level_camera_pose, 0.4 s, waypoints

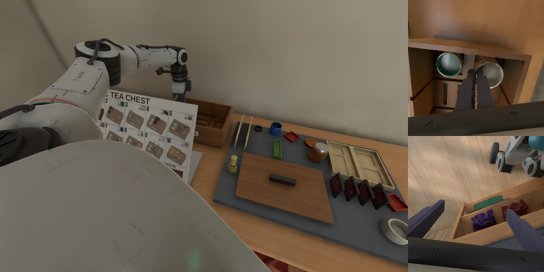R 366 230 -228, 0 100 0, -66 0 76, 128. L -98 465 646, 0 100 0, 7 0 100, 5. Base. Head 49 44. Camera 532, 0 69 72, 100 0 0
R592557193500600500434500576128 L475616412500600500507500600005 B500500500 E500500

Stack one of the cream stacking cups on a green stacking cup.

L475617412500600500508500600000
